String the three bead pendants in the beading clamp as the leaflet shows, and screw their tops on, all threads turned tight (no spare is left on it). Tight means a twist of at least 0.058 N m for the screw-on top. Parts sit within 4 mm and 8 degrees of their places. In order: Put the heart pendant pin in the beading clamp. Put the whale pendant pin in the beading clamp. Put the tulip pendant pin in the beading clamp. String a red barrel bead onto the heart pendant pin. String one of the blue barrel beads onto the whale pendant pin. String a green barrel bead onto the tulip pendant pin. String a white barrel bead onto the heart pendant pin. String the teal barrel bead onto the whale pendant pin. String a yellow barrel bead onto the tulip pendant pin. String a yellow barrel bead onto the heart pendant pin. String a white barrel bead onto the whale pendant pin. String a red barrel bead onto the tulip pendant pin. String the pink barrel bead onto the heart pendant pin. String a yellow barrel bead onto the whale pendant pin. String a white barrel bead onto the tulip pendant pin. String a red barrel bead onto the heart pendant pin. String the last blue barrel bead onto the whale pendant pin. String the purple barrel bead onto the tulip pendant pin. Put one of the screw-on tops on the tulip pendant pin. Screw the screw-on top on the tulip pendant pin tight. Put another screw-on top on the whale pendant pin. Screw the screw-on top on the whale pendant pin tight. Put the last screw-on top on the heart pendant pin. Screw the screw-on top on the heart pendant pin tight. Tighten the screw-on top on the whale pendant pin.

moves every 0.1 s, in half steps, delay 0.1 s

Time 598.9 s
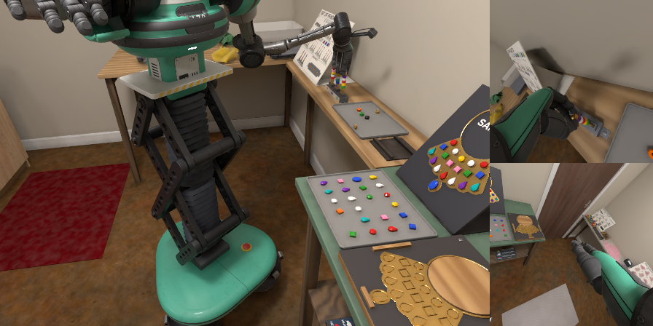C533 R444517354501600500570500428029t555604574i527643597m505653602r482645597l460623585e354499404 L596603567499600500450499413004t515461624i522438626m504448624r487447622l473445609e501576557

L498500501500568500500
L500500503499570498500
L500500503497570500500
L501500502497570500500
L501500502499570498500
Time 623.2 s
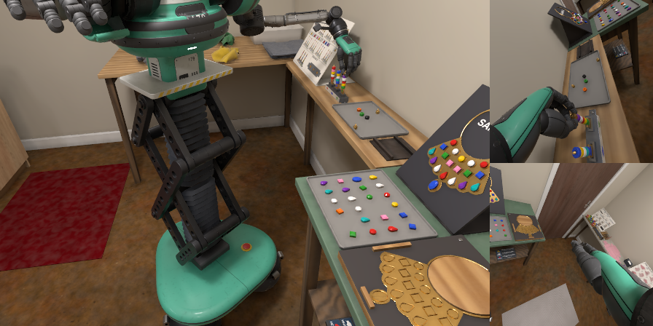C533 R444517354501600500570499428029t555604574i527643597m505653602r482645597l460623585e354499404 L597603567501600499454501589002t515460624i521438626m504449623r487448621l472446610e507553578

L502500499500538500500
L502500499500536500500
L502498499501536502500
L502498499501536502500
L500500500500530500500
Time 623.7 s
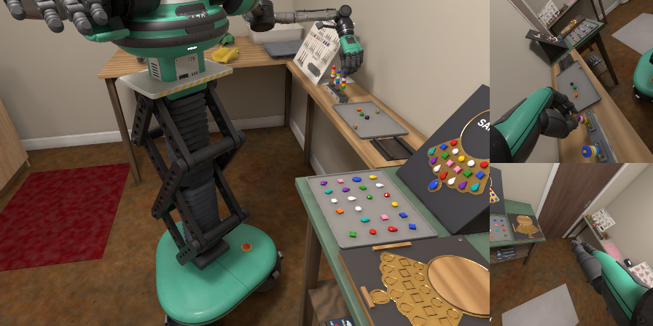C533 R444517354501600500570499428029t555604574i527643597m505653602r482645597l460623585e354499404 L597603567501600499487501599003t515461624i522438626m504448623r487448621l472446610e517549577

L500500500500520500500
L500498500500510500500
Lt502489496
Li499513496
hold
Lm500501500
Lt501488496
hold
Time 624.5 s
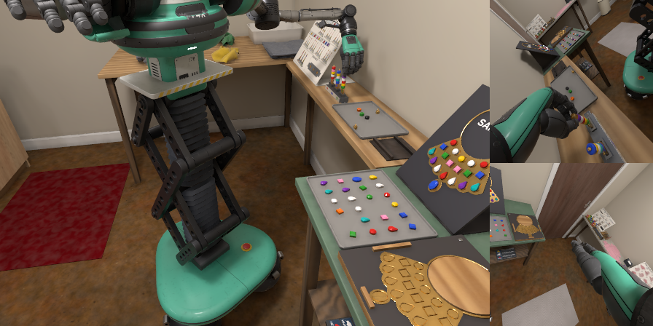C533 R444517354501600500570500428029t555604574i527643597m505653602r482645597l460623585e354499404 L598603567501600499497501600002t515461624i521438626m504449623r487448621l472446610e519548577

Lt502487495
Lt502486495i498514495l500501500
hold
Lt502486495m500501500
Lt502488496i500512496
L501500502498502501500t501496499i500505499
L500500503t500501500i500499500m500499500l500499500
Lt500501500m500498500r500498500l500498500
Lt500502500i500498500m500497500r500497500l500497500
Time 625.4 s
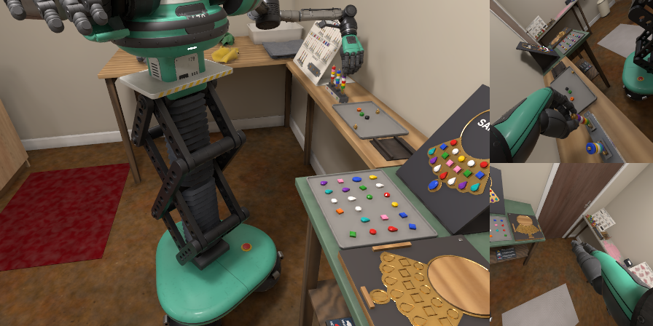C533 R444517354501600500570500428029t555604574i527643597m505653602r482645597l460623585e354499404 L597603567500600498498502600005t515463624i520436626m504449623r487448621l472446610e520548577

L501500502t500502500i500498500m500496500r500496500l500497500
Lt500506500i500495500m500492501r500494500l500494500
Lt500509500i500493499m500488501r500492500l500491500
Lt500508500i500497499m500489501r500491500
Li500501499m500493501r500491500l501493500
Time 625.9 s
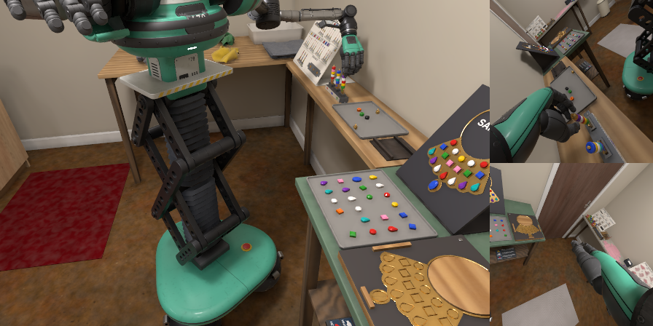C533 R444517354501600500570499428029t555604574i527643597m505653602r482645597l460623585e354499404 L598603567500600498498502600023t515471624i521430625m504437624r487438621l472437610e520548577

Lm500497501l500494500
Lt500501500
hold
Li501501500
hold
Li500501500
L500498500501498502500
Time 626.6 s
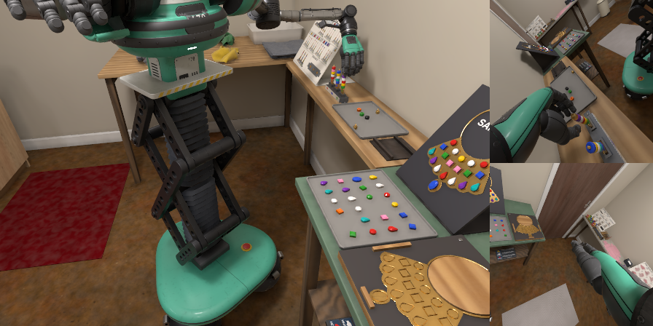C533 R444517354501600500570499428029t555604574i527643597m505653602r482645597l460623585e354499404 L598603567501600498498502600025t515473624i521433625m504434625r487432621l472431610e520548577

L500498500501488502500
L497498500502472499500e468506509
L496500501502452499500
L496500501500434500500
L496500498500426500500
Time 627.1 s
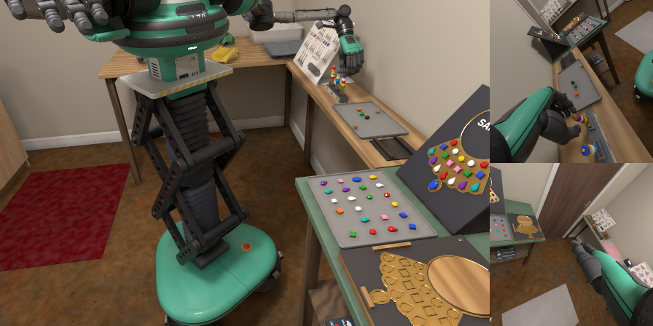C533 R444517354501600500570500428029t555604574i527643597m505653602r482645597l460623585e354499404 L597603567500600500464500593024t515473624i521433625m504434625r487432621l472431610e510551578

L496498498500424500500t500499500m500502500r500501500l500503500
L497498497499422498500t500495500i500504500m500505500r500504500l500506500
L499500498502424499500m500505500
L499500498502438499500t500496500i500504500m500505500r500504500l500506500e456504498
L500500497499458498500t500496500i500504500m500505500r500504500l500506500
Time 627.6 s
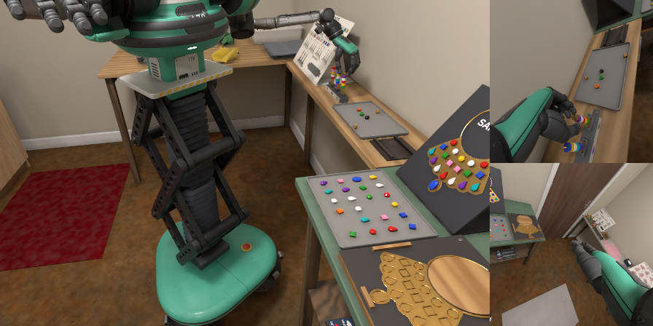C533 R444517354501600500570500428029t555604574i527643597m505653602r482645597l460623585e354499404 L597603567500600501413500549016t515468624i521437625m504439625r487436621l472437610e493555577

L499502498497476500500t500496500i500504500m500505500r500504500l500506500
L500500500500490500500t500496500i500504500m500505500r500504500l500506499
L500500500t500498500i500505500m500505500r500504500l501506499
Lt500501500i500499500m500505500r500504500
Lt500497499i500502499m500500499r500506500l500502500
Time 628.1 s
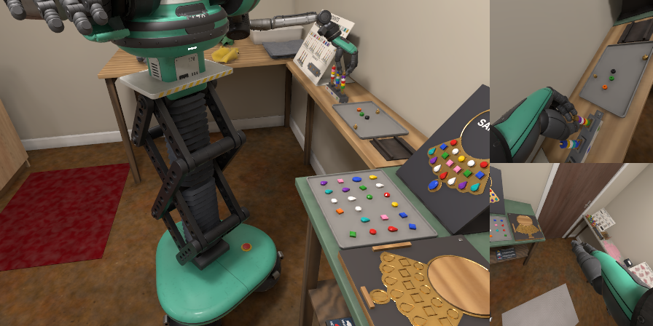C533 R444517354501600500570499428029t555604574i527643597m505653602r482645597l460623585e354499404 L597603567500600500408500539008t515466625i521441626m504446626r487442621l473446609e491556577

Lt501490497i500504498m500501499r500506500
Lt501484494i500509497m500501498
L500500500498506501500t502482494i500510497m500503499
L501500502498514501500t502485495
L501500502500524500500t502487496i499512496
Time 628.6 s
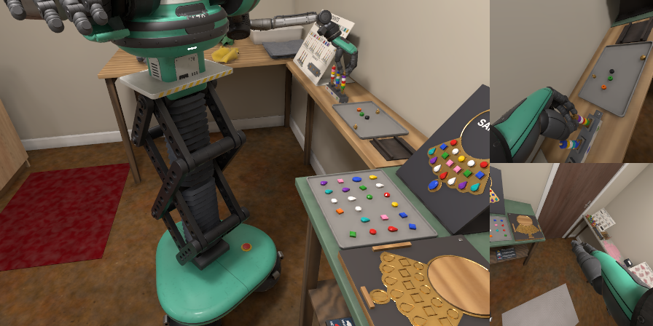C533 R444517354501600500570499428029t555604574i527643597m505653602r482645597l460623585e354499404 L597603567500600499410500544002t515461623i522439626m504449624r487448621l472447609e492556577

L501500502500532500500i498514496
L503500500500536500500i498514495m500501499r500501500
L503500500500538500500
L503500500500538500500t503486495
L503500500500538500500
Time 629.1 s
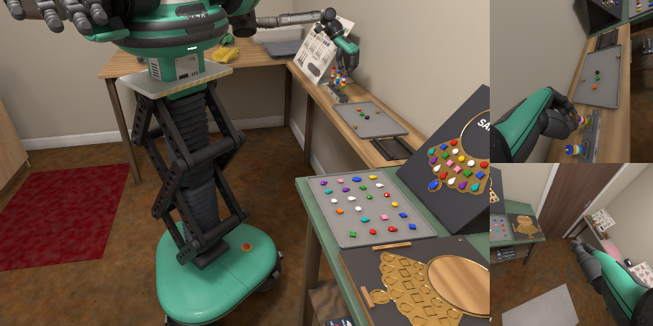C533 R444517354501600500570499428029t555604574i527643597m505653602r482645597l460623585e354499404 L597603567500600499429501571003t515462624i520439626m504450623r487449621l472447609e499554578

L502500499500538500500
L502500499500538500500t501487496i500513496m500500501
L502500499500538500500t501493498i500510497m500498501
L502500499500538500500t500495499i500508498
L502500499500538500500m500498501
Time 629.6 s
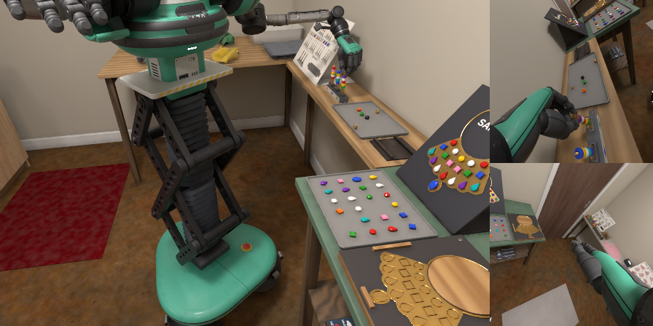C533 R444517354501600500570499428029t555604574i527643597m505653602r482645597l460623585e354499404 L598603567501600499459501591004t516463624i521439626m504449624r487449621l472447609e509552578

L500500500501538502500t499494498i500509497
L500500500501538502500t500493498i500507498
L502500499500536500500t501493498m500501500r500501500l500501500
L500500500500530500500t501495499i500503499
L500498500500522500500
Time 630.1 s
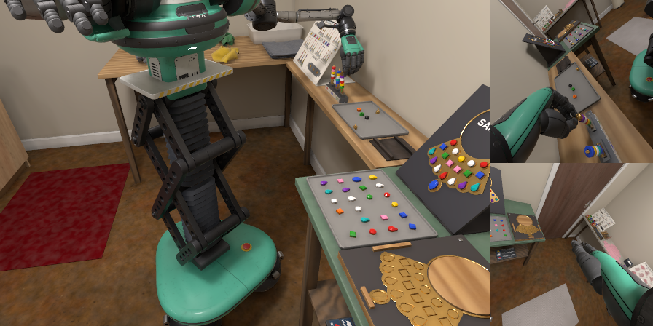C533 R444517354501600500570500428029t555604574i527643597m505653602r482645597l460623585e354499404 L598603567501600499492501600000t515458623i521444625m504448625r487450621l472447609e518548577

L499498498500512500500i500503499l501501500
Lm500501500
hold
Lt501497499l500501500
Lr500501500
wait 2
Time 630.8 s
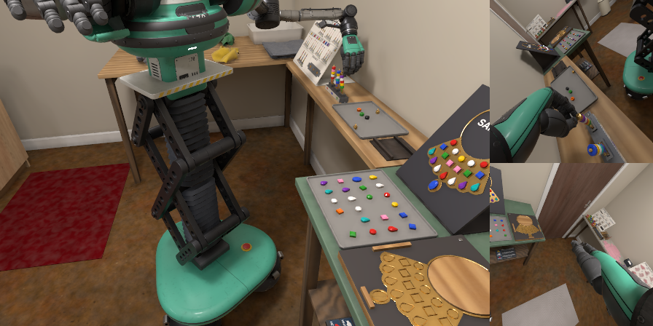C533 R444517354501600500570500428029t555604574i527643597m505653602r482645597l460623585e354499404 L598603566501600499497501600000t515457623i521445625m504448625r487451621l473449609e520548577

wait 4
L501500502
L503500500t501500500i500501500m500499500r500497501l499497501
Lt500508501i500495501m500492501r500491501l499494501
Lt500515502i500489501m500490501r500487500l499487500
Lt500516501i500489500m500488500r500485500l500485500
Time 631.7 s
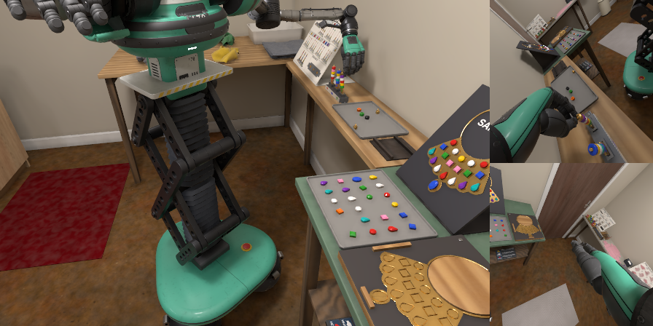C533 R444517354501600500570500428029t555604574i527643597m505653602r482645597l460623585e354499404 L598603566501600499497501600002t515460623i521443625m504444625r487446622l472445610e520548577

Lt500512501m500491500l501489499
Lt500505500i500497500l501493500
Lt500501500
hold
L500500500500498500500e498494504
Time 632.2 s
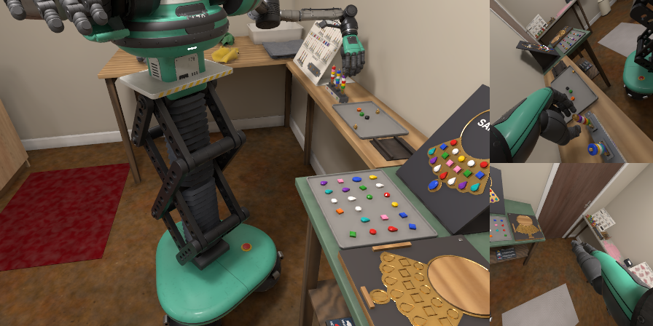C533 R444517354501600500570499428029t555604574i527643597m505653602r482645597l460623585e354499404 L598603566501600499497501600025t515474624i521433625m504433626r487433622l472431609e520548577

L494500500500486500500
L490500498500470500500
L489500499500448500500
L493498501500432500500
L496498501500424500500
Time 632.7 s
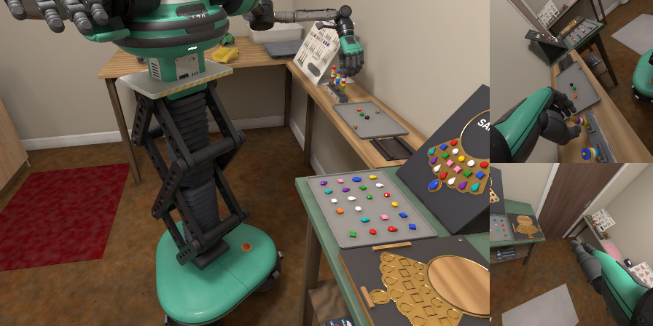C533 R444517354501600500570500428029t555604574i527643597m505653602r482645597l460623585e354499404 L597603566500600500468501595025t515473624i521433625m504433626r487433622l472431610e508551578

L499500498500424500500t500497500i500502500m500503500r501504500l500503500e432514501
L499500498500424500500t500495500i500505500m500506500r501506500l500505500
L499500498500426500500t500495500r500506500l500506500e444522488
L499500498499442498500t500495500i500505500m500506500r500506500l500506500e462534477
L500500497499462498500t500496500i500505500m500506500r500506500l500506500
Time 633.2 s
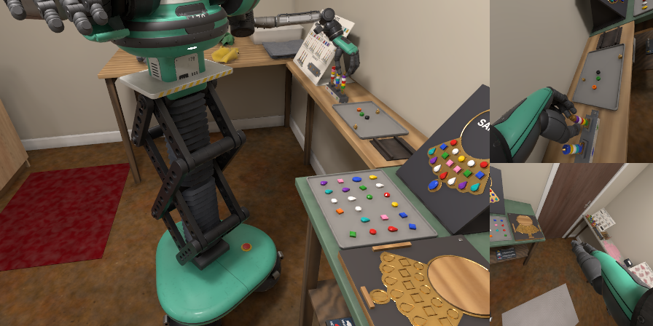C533 R444517354501600500570500428029t555604574i527643597m505653602r482645597l460623585e354499404 L596603566500600500415500552016t515469624i521438625m504439626r488439622l472436610e493557576

L502500499500480500500t500496500i500505500m500506500r500506500l500506500
L500500500501492502500t500496500i500505500m500506500r500506500l500506500
Lt500501500i500502500m500506499r500506499l500506500
Lt500495499i500502499m500502499r500504499
Lt501488496i499505498m500502498
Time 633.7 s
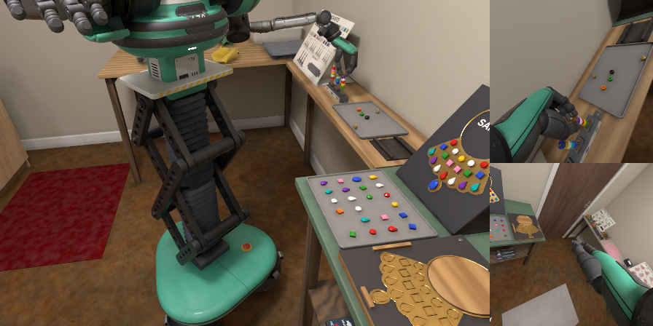C533 R444517354501600500570499428029t555604574i527643597m505653602r482645597l460623585e354499404 L596603566500600500408500540008t515467625i521443626m504446626r488448622l472445610e491558575

Lt501485495
Lt501488496i499506498
Lt501488496i500508497m501505498r500501500l500502500
Li500509497
hold
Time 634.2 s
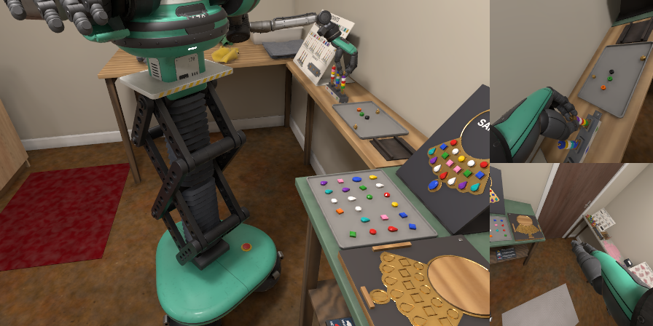C533 R444517354501600500570499428029t555604574i527643597m505653602r482645597l460623585e354499404 L596603566500600500408500540006t515464624i521442626m504444626r487450621l472447610e491558575

L500500500499506498500
L500500500499516498500t501488496
L501500502500526500500
L501500502500534500500t501487496i499509497
L501500502500536500500
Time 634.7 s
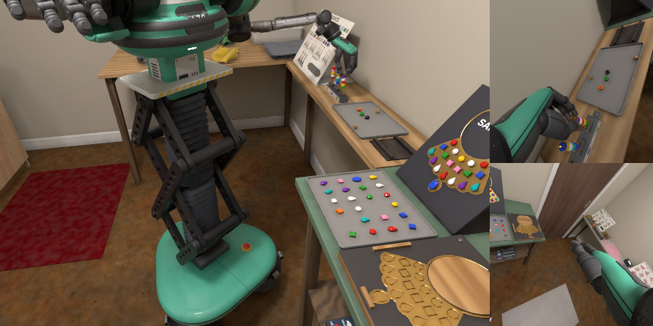C533 R444517354501600500570499428029t555604574i527643597m505653602r482645597l460623585e354499404 L596603566501600500415501553005t516464624i522442626m504445626r488450621l472448610e494557576

L501500502500538500500m500505498
L501500502498538501500t499487495i498510496
L501500502500538500500i498511496
L502500499500538500500t499486495
L502500499500538500500
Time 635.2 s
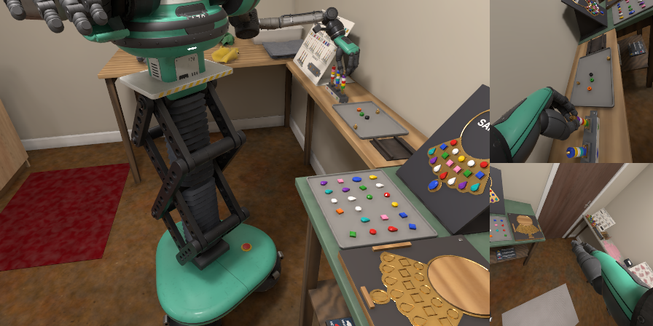C533 R444517354501600500570499428029t555604574i527643597m505653602r482645597l460623585e354499404 L597603567501600499439501579004t517463624i521442626m504446625r488450621l472448610e502555577

L500500500501538502500
L500500500501538502500t496487495
L500500500500538500500
L500498500500538500500
L500498500500538500500t494487495i500513495
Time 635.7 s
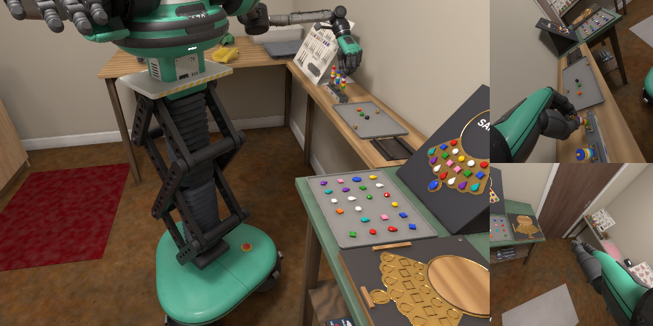C533 R444517354501600500570499428029t555604574i527643597m505653602r482645597l460623585e354499404 L597603566501600499471501596003t519462624i521441626m504448625r488450621l472448610e512552577

L501498502500536500500m501502499
L500498500500528500500t494486495
L500498500500520500500
hold
L500498500501504502500
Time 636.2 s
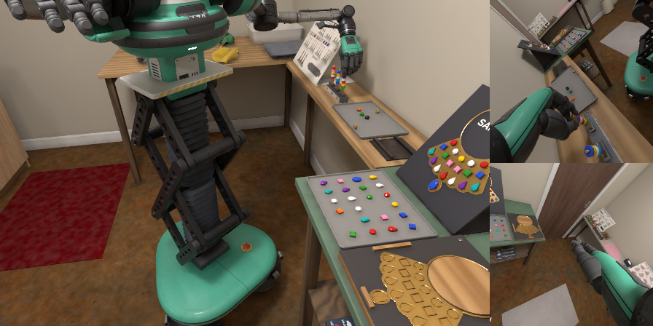C533 R444517354501600500570500428029t555604574i527643597m505653602r482645597l460623585e354499404 L597603567501600499497501600003t516462624i522441626m504448625r488450621l472448610e518549577

hold
L499500498500500500500
hold
hold
hold
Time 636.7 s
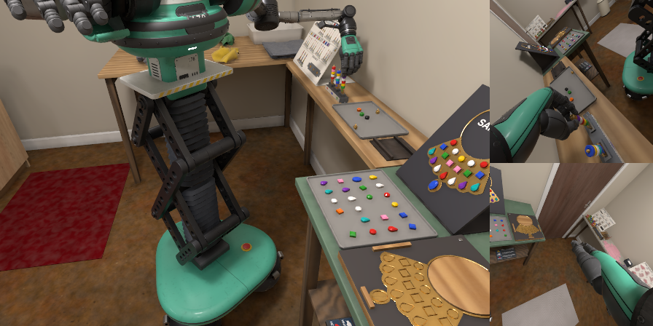C533 R444517354501600500570499428029t555604574i527643597m505653602r482645597l460623585e354499404 L597603566501600499497501600003t516462624i522441626m504448625r488450621l472448610e519549577

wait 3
L500498500t497487495i498515494m500501499
hold
Lt498489497i498512496
L501498502t499496499i500504499m500501500
L504498505500502500500t500501500i501500500m500499500
Li501499500r500498500l500498500
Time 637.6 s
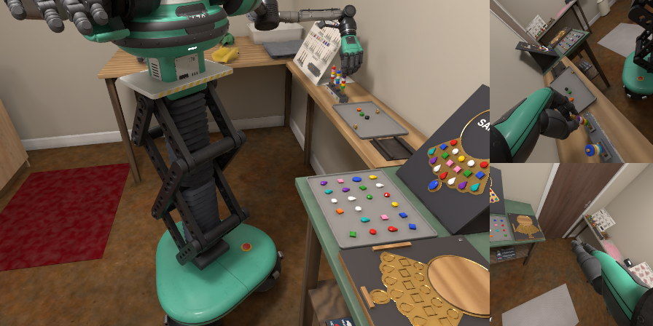C533 R444517354501600500570499428029t555604574i527643597m505653602r482645597l460623585e354499404 L597603567501600499498501600005t516463624i522440626m504448625r488450621l472448610e519549577

L501498502500500500500t500502500i500499500m500498500r500497500l500497500
Lt500502499i500498499m500497500r500496500l500496500
Lt500505500i499496499m500493500r500494500l500494500
Lt499509500i499492499m500487500r500490500l499488500
Lt499507501i499494500l500489500
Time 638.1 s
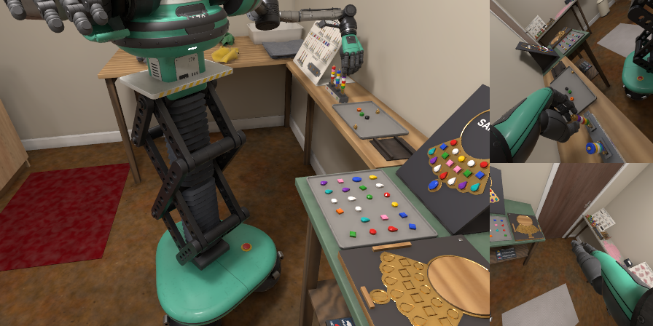C533 R444517354501600500570499428029t555604574i527643597m505653602r482645597l460623585e354499404 L597603567501600499498501600017t516469624i522435625m504440625r488443621l472441610e520549577

Li499498500r500490500l501492500
Ll501495500
hold
Li500501500
hold
hold
